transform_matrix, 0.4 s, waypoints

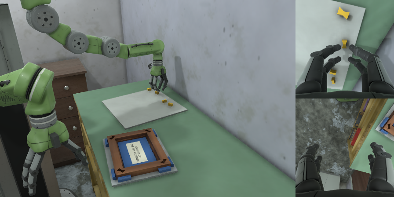R 632 -65 205, 0 0 -100, 0 100 0, 126, tips 18 -74 147, 18 74 147, -18 74 147, -18 -74 147. L 177 777 50, 0 0 -100, 13 99 0, 19, tips 18 18 147, 18 -17 146, -18 -17 146, -18 17 146. Base. Camera 1204 -241 653, -68 61 -42, 69 73 -5
right matrix: -1.000 0.000 -0.002 0.632 0.000 1.000 -0.001 -0.065 0.002 -0.001 -1.000 0.205; gripper: 0.126; thumb: 0.018 -0.074 0.147; index: 0.018 0.074 0.147; middle: -0.018 0.074 0.147; ring: -0.018 -0.074 0.147
left matrix: -0.991 0.131 0.003 0.177 0.131 0.991 -0.002 0.777 -0.003 -0.001 -1.000 0.050; gripper: 0.019; thumb: 0.018 0.018 0.147; index: 0.018 -0.017 0.146; middle: -0.018 -0.017 0.146; ring: -0.018 0.017 0.146
base: 0.000 0.000 0.000

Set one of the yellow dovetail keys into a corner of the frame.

right matrix: -1.000 0.000 -0.001 0.632 0.000 1.000 0.000 -0.065 0.001 0.000 -1.000 0.205
left matrix: -0.991 0.132 0.003 0.177 0.132 0.991 -0.002 0.776 -0.003 -0.002 -1.000 0.034; thumb: 0.018 0.016 0.147; index: 0.018 -0.016 0.146; middle: -0.018 -0.016 0.146; ring: -0.018 0.016 0.146
